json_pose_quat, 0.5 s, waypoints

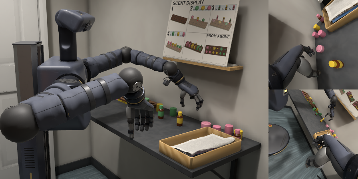R 304 -324 973, 0 0 -100, 39 92 0, 62, tips 15 9 125, 21 85 125, 4 85 126, -13 86 122, -27 88 109. L 636 192 899, 16 24 -96, -83 56 0, 64, tips 15 -7 125, 24 -86 126, 6 -86 125, -10 -41 66, -22 -39 60. Base. Camera 217 -1249 1342, 8 97 -24, 100 -8 1
{"right": {"position": [0.304, -0.324, 0.973], "rotation": [0.001, -0.201, -0.980, 0.000], "gripper": 0.062, "thumb": [0.015, 0.009, 0.125], "index": [0.021, 0.085, 0.125], "middle": [0.004, 0.085, 0.126], "ring": [-0.013, 0.086, 0.122], "little": [-0.027, 0.088, 0.109]}, "left": {"position": [0.636, 0.192, 0.899], "rotation": [0.129, -0.464, 0.874, 0.071], "gripper": 0.064, "thumb": [0.015, -0.007, 0.125], "index": [0.024, -0.086, 0.126], "middle": [0.006, -0.086, 0.125], "ring": [-0.010, -0.041, 0.066], "little": [-0.022, -0.039, 0.060]}, "base": [0.000, 0.000, 0.000]}

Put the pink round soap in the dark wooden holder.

{"right": {"rotation": [0.001, -0.200, -0.980, -0.001], "index": [0.021, 0.086, 0.125], "middle": [0.004, 0.086, 0.126]}, "left": {"position": [0.701, 0.134, 0.864], "rotation": [0.132, -0.450, 0.881, 0.066], "index": [0.024, -0.087, 0.126], "middle": [0.006, -0.085, 0.125]}}
